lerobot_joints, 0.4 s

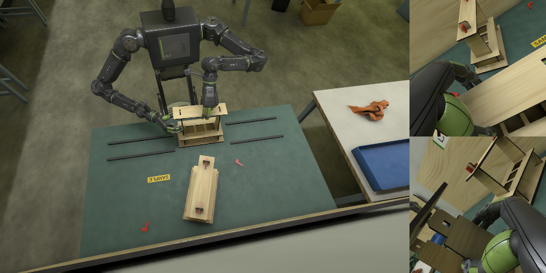R joints 17 49 -44 115 3 0 133, 456 -64 170, 11 99 0, 99 -11 0, 52, tips 15 14 124, 24 81 125, 6 82 125, -10 43 56, -22 42 51. L joints 85 35 -70 117 60 -89 73, 470 55 256, -2 -14 -99, -99 12 0, 64, tips 15 -7 124, 24 -86 125, 6 -86 125, -10 -43 56, -22 -42 51. Torso joints 440. Base. Camera 987 -120 1050, -42 16 -89, 28 96 4
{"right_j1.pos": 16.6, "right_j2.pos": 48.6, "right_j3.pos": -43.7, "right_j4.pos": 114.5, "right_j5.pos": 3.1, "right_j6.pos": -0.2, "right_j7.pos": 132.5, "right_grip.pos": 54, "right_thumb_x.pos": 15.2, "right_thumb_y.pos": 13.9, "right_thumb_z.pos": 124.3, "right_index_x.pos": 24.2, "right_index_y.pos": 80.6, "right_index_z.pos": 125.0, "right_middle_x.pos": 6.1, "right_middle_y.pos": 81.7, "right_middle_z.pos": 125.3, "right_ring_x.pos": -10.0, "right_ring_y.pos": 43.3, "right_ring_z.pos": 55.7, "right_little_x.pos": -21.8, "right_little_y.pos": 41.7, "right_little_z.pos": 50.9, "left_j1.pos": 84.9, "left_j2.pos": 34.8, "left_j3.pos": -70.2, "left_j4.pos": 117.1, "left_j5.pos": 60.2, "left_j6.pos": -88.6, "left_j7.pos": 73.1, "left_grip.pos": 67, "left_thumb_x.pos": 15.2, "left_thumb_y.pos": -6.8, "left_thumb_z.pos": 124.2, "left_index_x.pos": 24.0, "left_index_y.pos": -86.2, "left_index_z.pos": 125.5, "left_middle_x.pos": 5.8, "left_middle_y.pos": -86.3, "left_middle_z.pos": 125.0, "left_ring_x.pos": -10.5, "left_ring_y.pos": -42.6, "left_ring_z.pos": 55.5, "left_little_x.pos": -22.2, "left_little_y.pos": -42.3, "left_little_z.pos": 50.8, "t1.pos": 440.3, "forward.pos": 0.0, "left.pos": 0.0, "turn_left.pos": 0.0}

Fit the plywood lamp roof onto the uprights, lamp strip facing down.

{"right_j1.pos": 16.6, "right_j2.pos": 48.6, "right_j3.pos": -43.7, "right_j4.pos": 114.5, "right_j5.pos": 3.1, "right_j6.pos": -0.1, "right_j7.pos": 132.5, "right_grip.pos": 38, "right_thumb_x.pos": 15.3, "right_thumb_y.pos": 29.7, "right_thumb_z.pos": 122.0, "right_index_x.pos": 23.2, "right_index_y.pos": 72.9, "right_index_z.pos": 124.3, "right_middle_x.pos": 5.8, "right_middle_y.pos": 73.6, "right_middle_z.pos": 124.1, "right_ring_x.pos": -10.3, "right_ring_y.pos": 42.8, "right_ring_z.pos": 55.8, "right_little_x.pos": -21.1, "right_little_y.pos": 40.8, "right_little_z.pos": 51.8, "left_j1.pos": 85.5, "left_j2.pos": 33.9, "left_j3.pos": -71.1, "left_j4.pos": 116.9, "left_j5.pos": 59.5, "left_j6.pos": -89.9, "left_j7.pos": 72.9, "left_grip.pos": 52, "left_thumb_x.pos": 16.7, "left_thumb_y.pos": -30.8, "left_thumb_z.pos": 121.3, "left_index_x.pos": 22.6, "left_index_y.pos": -74.6, "left_index_z.pos": 124.4, "left_middle_x.pos": 6.2, "left_middle_y.pos": -73.5, "left_middle_z.pos": 123.1, "left_ring_x.pos": -10.7, "left_ring_y.pos": -42.8, "left_ring_z.pos": 55.2, "left_little_x.pos": -21.5, "left_little_y.pos": -41.4, "left_little_z.pos": 51.5, "t1.pos": 440.3, "forward.pos": 0.1, "left.pos": -0.1, "turn_left.pos": 0.0}
